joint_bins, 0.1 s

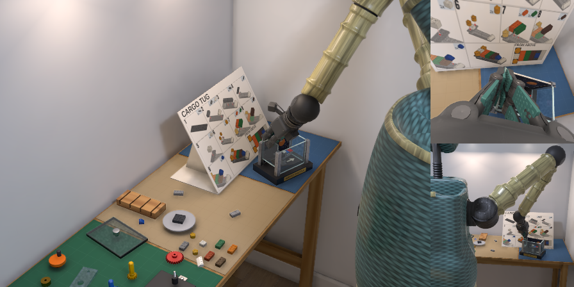R joints 142 42 0 130 29 43 -50, 651 -438 144, 59 -23 -77, -35 -94 1, 2. Torso joints 702. Base. Camera -68 1049 1116, 45 -73 -52, -85 -53 0

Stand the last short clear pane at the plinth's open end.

124 129 129 127 125 129 130 0 128 128 128 128
